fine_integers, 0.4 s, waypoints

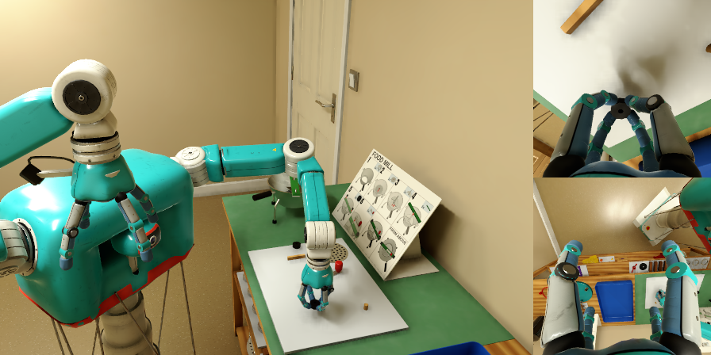R 412 -236 496, 0 0 -100, 0 100 0, 126, tips 0 -73 123, 72 0 123, 0 72 123, -72 0 123. L 489 265 52, 0 0 -100, 53 85 0, 21, tips 0 14 123, 18 0 122, 0 -20 123, -17 0 123. Base. Camera 892 -527 830, -53 74 -42, 82 58 0
41211,-23616,49611,-14,-31400,-6,12610,0,-7257,12321,7238,0,12328,0,7238,12328,-7238,0,12328,48901,26526,5213,8620,30206,44,2133,0,1449,12272,1751,0,12224,0,-2023,12268,-1685,0,12271,0,0,0

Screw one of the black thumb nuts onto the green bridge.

41180,-23607,49628,-14,-31405,-6,12610,0,-7253,12323,7235,0,12329,0,7235,12329,-7235,0,12329,44559,32131,12463,2751,31291,60,554,0,228,11673,150,0,11413,0,-110,11365,253,0,11305,1,0,0
